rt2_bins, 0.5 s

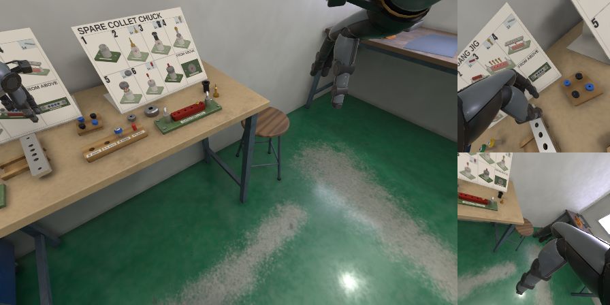R 499 -160 270, 0 0 -100, 100 0 0, 96, tips 17 -13 122, 29 106 123, 6 107 125, -18 107 121. L 570 605 113, 0 0 -100, -75 -66 0, 11, tips 16 -27 124, 25 -65 125, 6 -44 74, -13 -40 67. Base. Camera 130 6 456, 69 5 -73, 7 -100 0

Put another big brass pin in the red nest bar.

0 128 128 128 128 128 128 0 128 128 128 128 128 128 128 128 128 128 128 128 66 198 128 128 127 128 226 128 128 128 128 128 128 128 128 128 128 128 128 128 128 128
